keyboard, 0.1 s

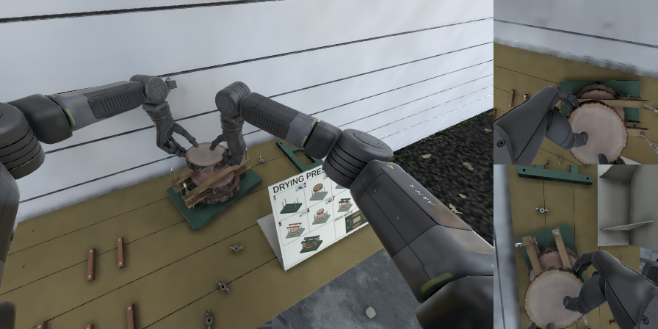R -85 457 472, -67 73 15, 71 69 -17, 54, tips 15 12 124, 24 81 125, 7 81 125, -10 40 66, -21 39 60. L -197 454 495, 68 72 -15, 70 -69 -16, 54, tips 15 -12 124, 24 -81 125, 7 -81 125, -10 -40 66, -21 -39 60. Base. Camera 685, 0 73 68, 100 0 0

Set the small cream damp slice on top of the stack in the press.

R> d2 f13 w2 x15 L> d2 f13 w3 x15
